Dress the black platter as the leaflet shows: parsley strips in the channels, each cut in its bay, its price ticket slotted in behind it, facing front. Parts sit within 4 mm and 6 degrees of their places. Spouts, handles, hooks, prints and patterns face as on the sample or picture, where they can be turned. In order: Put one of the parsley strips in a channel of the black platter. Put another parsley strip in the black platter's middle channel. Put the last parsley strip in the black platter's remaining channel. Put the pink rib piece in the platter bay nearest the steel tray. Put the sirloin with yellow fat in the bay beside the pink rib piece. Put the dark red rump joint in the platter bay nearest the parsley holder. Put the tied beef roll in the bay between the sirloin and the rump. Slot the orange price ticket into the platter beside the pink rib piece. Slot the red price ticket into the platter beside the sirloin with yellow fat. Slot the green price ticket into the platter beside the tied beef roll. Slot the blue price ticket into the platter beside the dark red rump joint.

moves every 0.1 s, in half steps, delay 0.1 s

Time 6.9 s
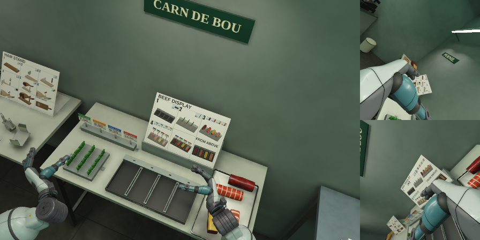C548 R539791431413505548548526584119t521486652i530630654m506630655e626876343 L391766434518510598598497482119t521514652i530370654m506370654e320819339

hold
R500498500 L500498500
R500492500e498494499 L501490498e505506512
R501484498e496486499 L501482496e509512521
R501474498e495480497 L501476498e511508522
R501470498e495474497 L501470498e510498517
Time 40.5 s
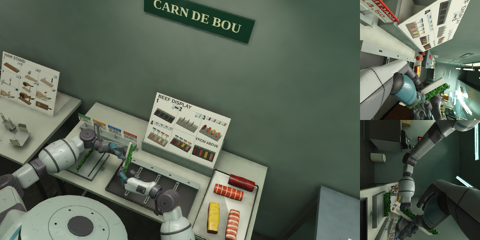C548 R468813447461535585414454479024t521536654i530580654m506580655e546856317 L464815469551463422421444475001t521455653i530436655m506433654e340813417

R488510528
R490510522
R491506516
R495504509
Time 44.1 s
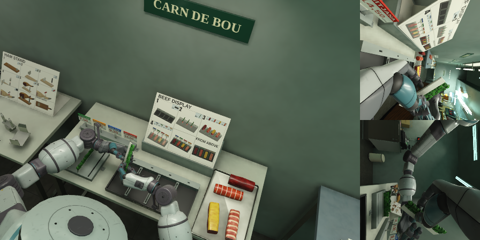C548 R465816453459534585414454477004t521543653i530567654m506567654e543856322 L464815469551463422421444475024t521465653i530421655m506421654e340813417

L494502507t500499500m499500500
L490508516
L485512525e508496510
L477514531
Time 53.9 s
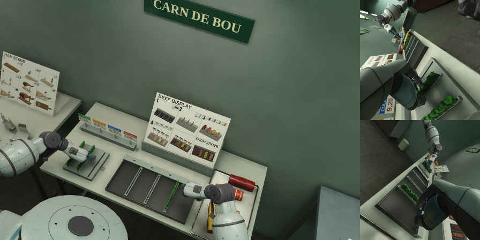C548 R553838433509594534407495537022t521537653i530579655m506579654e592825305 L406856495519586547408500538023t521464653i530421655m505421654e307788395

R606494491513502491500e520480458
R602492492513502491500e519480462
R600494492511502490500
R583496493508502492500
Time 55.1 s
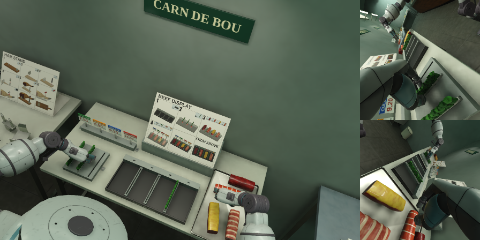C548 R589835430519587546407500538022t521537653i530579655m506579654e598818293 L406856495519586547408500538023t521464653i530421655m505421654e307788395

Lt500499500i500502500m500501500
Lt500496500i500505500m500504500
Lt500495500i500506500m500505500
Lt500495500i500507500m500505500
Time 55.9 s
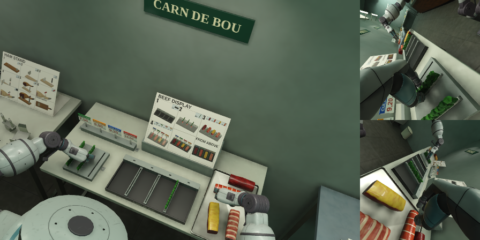C548 R589835430519587546407500538022t521537653i530579655m506579654e598818293 L406856495519586547408500538006t521457654i530431656m505430655e307788395

Lt500498499i500503499m500503500
Lt500493498i500506498m501501499
Lt501488497i500508498m501501499
Lt501485496i499510497m500502498
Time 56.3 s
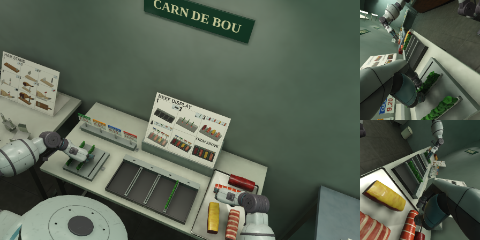C548 R589835430519587546407500538022t521537653i530579655m506579654e598818293 L406856495519586547408500538005t521457653i530433655m506432655e307788395

Lm500503498
L500496500t501487496
L500490500
L499478502i500510496
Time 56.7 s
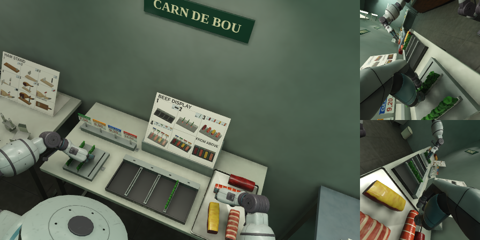C548 R589835430519587546407500538022t521537653i530579655m506579654e598818293 L406856495519586547408500538003t521456653i529433656m506431654e306787396

L500468500
L502454499
L505444495e490458508
L519442493e492462508
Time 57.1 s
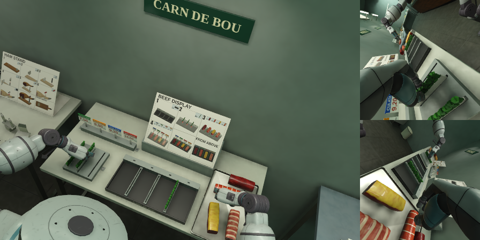C548 R589835430519587546407500538022t521537653i530579655m506579654e598818293 L407848495519586547408500538003t521456653i530433655m506431654e305781396

L532448488e497474510
L551462479
L565470472
L580484465
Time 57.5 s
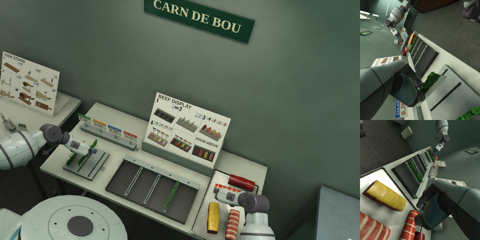C548 R589835430519587546407500538022t521537653i530579655m506579654e597818293 L414838491519586547408500538003t521456653i530433655m506431654e305779399

R500500500 L591494460
L600500459
L603502457
L603502457
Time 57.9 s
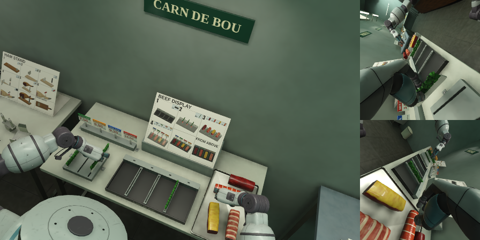C548 R589836430519587546407500538022t521537653i530579655m506579654e597818293 L434837483519586547408499538003t521456653i530433655m506431654e313790404

L601502455
L601502455
L601502457
L603502457
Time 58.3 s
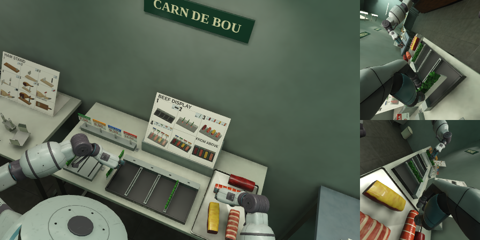C548 R589835430519587546407500538022t521537653i530579655m506579654e597818293 L455838473519586547408500538003t521456653i530433655m506431654e326804410

L601502457
L601502457
L601502457
L599502456
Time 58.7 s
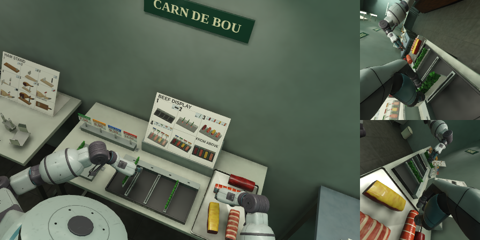C548 R589835430519587546407500538022t521537653i530579655m506579654e597818293 L476838464519586547407500538003t521456653i530433655m506431654e343817415

L594504459t503487496
L582512466
L565522472
L545530479
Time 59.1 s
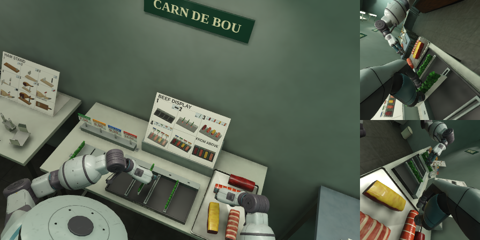C548 R589836430519587546407500538022t521537653i530579655m506579654e597818293 L495840456519586547407499538003t521456653i530433655m506431654e359825418

L526536486
L510534494
L502524499
L500512500
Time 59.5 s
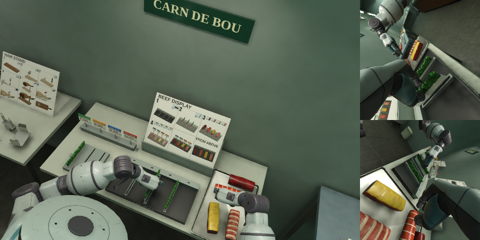C548 R589835430519587546407500538022t521537653i530579655m506579654e597818293 L500847454519586547408500538003t521456653i530433655m506431654e361829416

L500506500
hold
hold
L500502500499500498500
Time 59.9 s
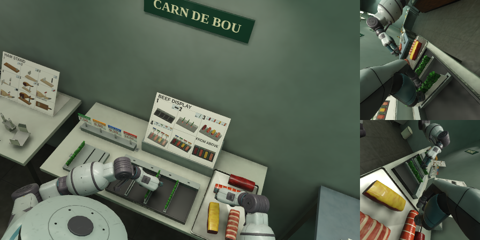C548 R589835430519587546407500538022t521537653i530579655m506579654e597818293 L500848454519586547408500538003t521456653i530433655m506431654e361829416

L500504500497498495500
L499508502495498495500
L499512502495498495500
L499516502497498495500
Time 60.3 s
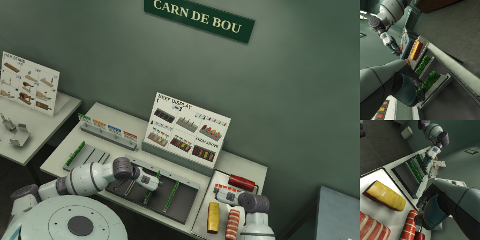C548 R589836430519587546407500538022t521537653i530579655m506579654e597818293 L500849454521587545407504537003t521456653i530433655m506431654e360830414

L500518500
L500518500
L500516500
L500514500
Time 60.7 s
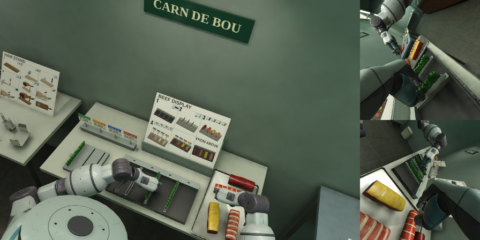C548 R589835430519587546407500538022t521537653i530579655m506579654e597818293 L500853454522587544407505536003t521456653i530433655m506431654e359831412

L500508500
L500504500
hold
hold
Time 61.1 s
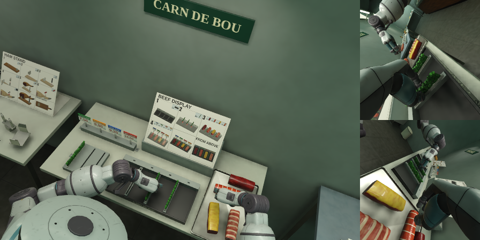C548 R589835430519587546407500538022t521537653i530579655m506579654e597818293 L500855454522587544407505536004t521456653i530433655m506431654e359831412

Lt502491498i499507498m500503499
L500502500t501497499i500502499m500501499
Lt500501500i501500500m500499500
L500500500i500499500
L502496501m500499500
L502492501t500501500i500499500m500499500
L500486500t500503500i500497500m500497500
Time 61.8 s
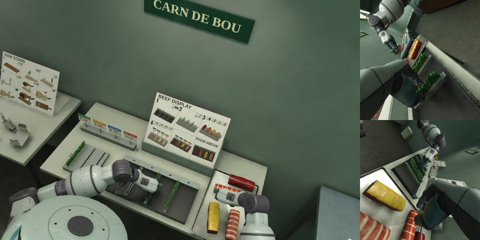C548 R589836430519587546407500538022t521537653i530579655m506579654e597818293 L500854454522587544407505536007t521458653i530431656m506429654e359831412

L498478499t500507500i500491499m500494500
L498462501t500507500i500489500m500492500e506496510
L495448503t500503500i500493500
L481448507i500497500m500497500
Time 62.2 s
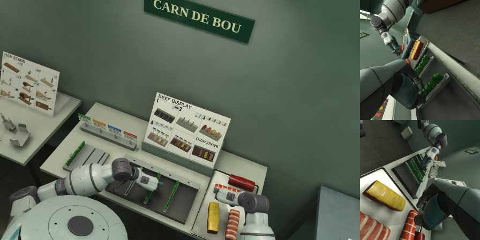C548 R589836430519587546407500538022t521537653i530579655m506579654e597818293 L500848454523587544407506536022t521464653i530422655m506422654e360830414

L465454515
L439472525
L421486533499500502500
L407496539
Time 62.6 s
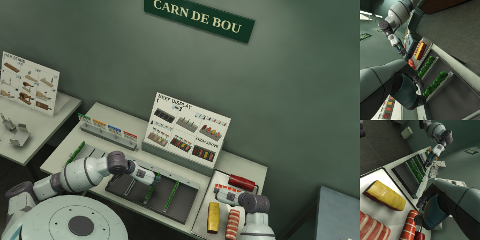C548 R589836430519587546407500538022t521537653i530579655m506579654e597818293 L490840458522587544407505536023t521464653i530421655m506421654e350822415

L404500542
L400502541
L400500541501500502500
L400502541
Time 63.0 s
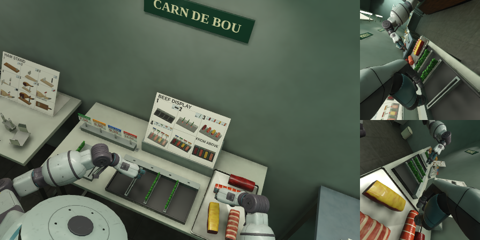C548 R589835430519587546407500538022t521537653i530579655m506579654e597818293 L470840466522587545407505537023t521464653i530421655m506421654e331810411

L401502544
L401502544501502502500
L401502544e443442472
L402502542
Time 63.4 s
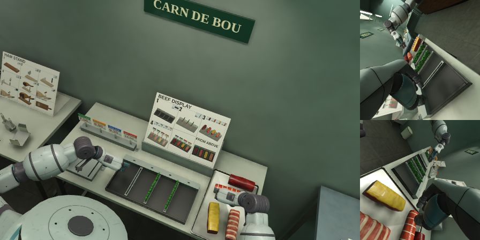C548 R589835430519587546407500538022t521537653i530579655m506579654e597818293 L449840476521587545407503538023t521464653i530421655m506421654e318797406

L400502541
L400500541
L402500542501500502500
L402502542
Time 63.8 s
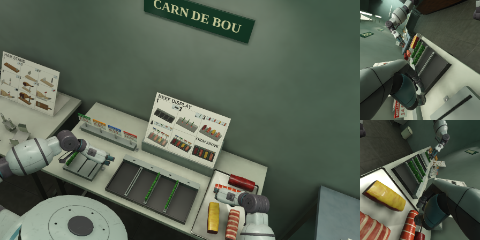C548 R589835430519587546407500538022t521537653i530579655m506579654e597818293 L428840485521587545407503538023t521464653i530421655m506421654e308784400

L400502541
L400502541501500502500
L402502542
L411506538
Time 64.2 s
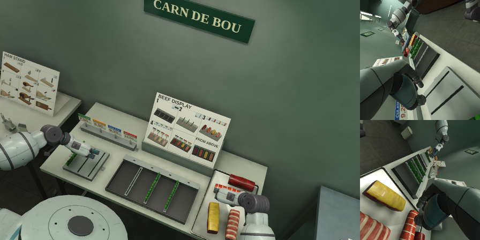C548 R589835430519587546407500538022t521537653i530579655m506579654e597818293 L408840494521586546408502538023t521464653i530421655m506421654e303776397

L421510533e491480494
L442522524
L462530517
L481544507499500504500
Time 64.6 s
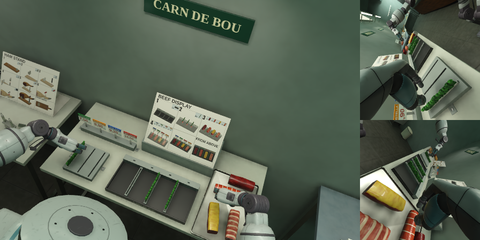C548 R589835430519587546407500538022t521537653i530579655m506579654e597818293 L393843500521586546408502538023t521464653i530421655m506421654e302776395

L495546503
L500546500
L501544498
L500532500
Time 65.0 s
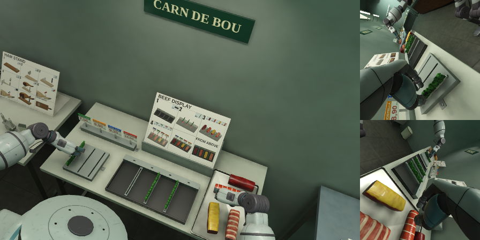C548 R589836430519587546407500538022t521537653i530579655m506579654e597818293 L391853501520587546408500539023t521464653i530421655m506421654e304782395

L500520500
L500508500
hold
hold
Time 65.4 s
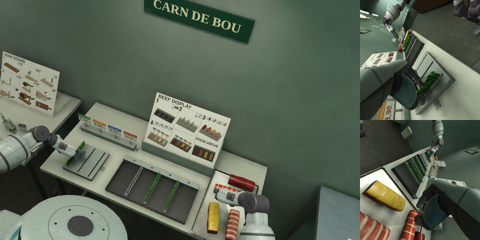C548 R589835430519587546407500538022t521537653i530579655m506579654e597818293 L391857501519587546408500538023t521464653i530421655m506421654e305785395

L500500500
Lt500497500i500503500m500502500
Lt500494500i500506500m500505500
Lt500494500i500506500
Lt500494500i500507500m500505500
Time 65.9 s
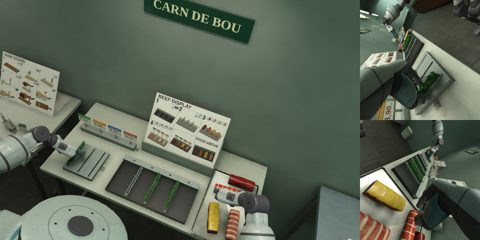C548 R589835430519587546407500538022t521537653i530579655m506579654e597818293 L391857501519587546408500538015t521460654i530425655m506424654e305785395

Lt500495500i500507500m500505500
Lt500495500i500507500m500505500
Lt500500499i500506499m500505500
Li500502499m500505500
